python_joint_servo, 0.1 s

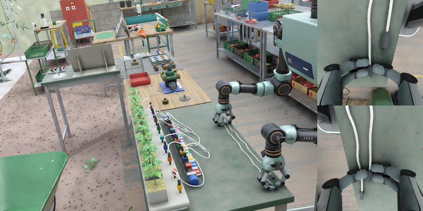R joints -6 10 109 4 -102 -3, 381 -301 0, 1 -9 -100, 100 8 0, 7, tips 0 -14 129, 12 10 130, -12 10 131. L joints -14 3 116 -2 -103 5, 338 270 0, 0 9 -100, -100 -7 0, 7, tips 0 13 130, 12 -10 130, -12 -11 131. Torso joints 813. Base. Camera 780 1244 843, -3 -92 -40, -99 8 -12
right.servo_j([-0.112, 0.169, 1.904, 0.078, -1.782, -0.049])
right.gripper.move(0.007)
right.move_thumb(0.000, -0.014, 0.129)
right.move_index(0.012, 0.010, 0.130)
right.move_middle(-0.012, 0.010, 0.131)
left.servo_j([-0.236, 0.058, 2.026, -0.030, -1.795, 0.079])
left.gripper.move(0.007)
left.move_thumb(0.000, 0.013, 0.130)
left.move_index(0.012, -0.010, 0.130)
left.move_middle(-0.012, -0.011, 0.131)
torso.move(0.813)
base.move(0.000, 0.000, 0.000)

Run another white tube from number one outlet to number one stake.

right.servo_j([-0.113, 0.169, 1.902, 0.077, -1.779, -0.048])
right.move_thumb(0.000, -0.016, 0.130)
right.move_index(0.012, 0.005, 0.130)
right.move_middle(-0.012, 0.012, 0.130)
left.servo_j([-0.236, 0.057, 2.024, -0.033, -1.795, 0.078])
left.gripper.move(0.008)
left.move_thumb(0.000, 0.016, 0.129)
left.move_index(0.012, -0.006, 0.131)
left.move_middle(-0.012, -0.012, 0.131)
